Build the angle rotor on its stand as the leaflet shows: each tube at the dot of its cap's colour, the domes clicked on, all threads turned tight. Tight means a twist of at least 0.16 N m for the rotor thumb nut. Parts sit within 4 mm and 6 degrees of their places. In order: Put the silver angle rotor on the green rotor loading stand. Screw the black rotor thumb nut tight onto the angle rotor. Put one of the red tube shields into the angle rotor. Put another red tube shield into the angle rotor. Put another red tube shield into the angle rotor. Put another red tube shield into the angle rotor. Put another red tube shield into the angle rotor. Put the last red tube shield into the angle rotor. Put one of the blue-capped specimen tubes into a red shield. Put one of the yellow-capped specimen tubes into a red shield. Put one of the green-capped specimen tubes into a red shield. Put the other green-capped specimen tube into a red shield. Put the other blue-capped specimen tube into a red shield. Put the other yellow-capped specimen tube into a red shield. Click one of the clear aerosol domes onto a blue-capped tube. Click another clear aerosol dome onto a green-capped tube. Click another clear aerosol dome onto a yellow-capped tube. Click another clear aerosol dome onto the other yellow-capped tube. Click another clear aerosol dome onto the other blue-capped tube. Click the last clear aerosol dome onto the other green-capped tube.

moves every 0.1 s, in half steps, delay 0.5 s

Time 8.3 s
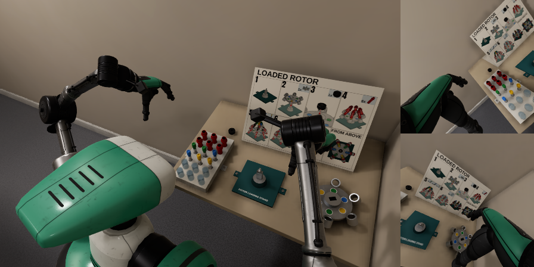C547 R547638348500600499563501578096t515488623i523605624m506606625r490540566l479539560e521623252 L448637408500600500438499422096t515512623i523395624m506394625r490460569l478461561e362631410

R544566497500488500500t500505500i500496500m500495500 L579574538500480500500t500487500i500511500m500512500e559502511
R546566496500488500500t500505500i500497500m500495500 L579574538502480499500t500487500i500510500m500512500e565504509
R546568496500486500500t500511500i500494500m500496500r500500499l500500499 L580576540502480499500i500505500m500505500e570510509
R547568497500486500500t500500499i500499500m500499500r500500499l500499500 L581574542500480497500t500498500i500503500m500505500e573512507
R546566496502488499500t500499500m501500500r499500500 L580572540500482497500t500500499i500502500m500502500
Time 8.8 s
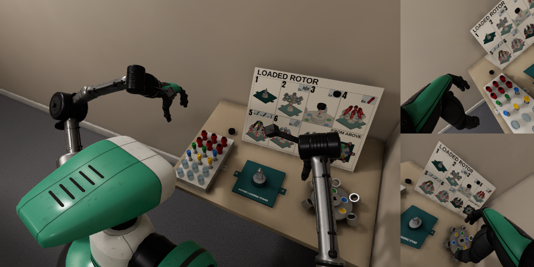C547 R555650348500600499556501583067t515505624i524586626m506589625r490540566l479539560e525630250 L462650414499600499447499415066t515494624i524415626m506411625r490460566l479461560e370632413

R546568496500488500500r500500501 L579574538502482499500t501486497i499509498m500509498r500499498l500500498
R544568497500488500500 L579576538500480500500t500499500i500501500m500501500r500499500l500501500
R540564498499488498500l500501500 L579578538499480498500i500498500m500499500
R536560496502488499500m499500500 L576578538500480497500r500500501l500500501e582528486
R529550497502490499500 L568572535502482499500i500498500
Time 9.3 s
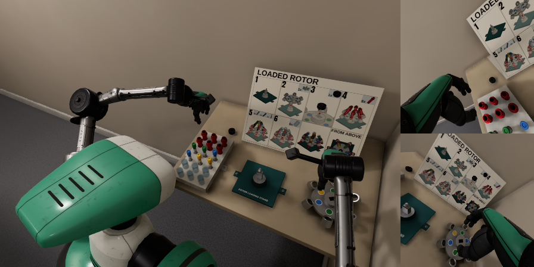C547 R567667347499600499546501589054t515513624i524581626m506582625r490540566l479539560e530639248 L482669424499600499462499408041t515481624i524426626m506424625r490460566l479461560e387633415

R523544496500492500500 L557564528502484499500
R513536500 L539552519502488499500
R504530499500498500500 L520542512
R500516500 L508524504
L501510502
